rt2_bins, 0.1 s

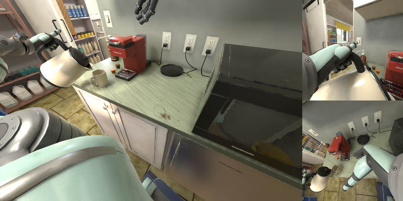R 353 336 418, -27 76 -59, 92 3 -38, 96, tips 15 -12 123, 21 106 124, 4 106 125, -13 107 122. L 290 791 238, 75 -3 -66, -44 -77 -47, 0, tips 66 -95 79, 22 -37 65, 5 -37 61, -12 -35 54. Camera 113 54 417, 57 46 -68, 63 -78 -1

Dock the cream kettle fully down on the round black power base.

0 128 128 128 128 128 128 0 128 128 128 128 128 128 128 128 128 128 128 128 128 127 129 128 128 128 255 128 128 128 128 128 128 128 128 128 128 128 127
